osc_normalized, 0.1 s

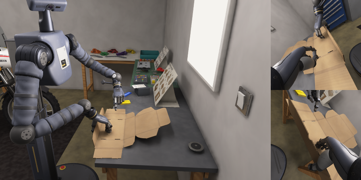R 319 -76 820, -6 -4 -100, 81 58 -7, 68, tips 15 4 124, 20 87 126, 4 88 125, -12 89 122, -28 91 108. L 391 170 865, 5 -17 -98, -20 96 -18, 0, tips 33 -78 95, 29 -109 121, 6 -40 64, -10 -37 59, -21 -37 55. Base. Camera 541 -1059 1487, -2 93 -37, 100 2 2

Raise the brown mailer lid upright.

[0.000, 0.000, 0.000, 0.000, 0.000, 0.000, -0.48, 0.000, 0.000, 0.000, 0.000, 0.000, 0.000, 0.000, 0.000, 0.000, 0.000, 0.000, 0.000, 0.000, 0.000, 0.000, 0.133, 0.101, 0.063, -0.061, -0.015, 0.031, 1.00, 0.000, 0.000, 0.000, 0.000, 0.000, 0.000, 0.000, 0.000, 0.000, 0.000, 0.000, 0.000, 0.000, 0.000, 0.000, 0.000, 0.000, 0.000]
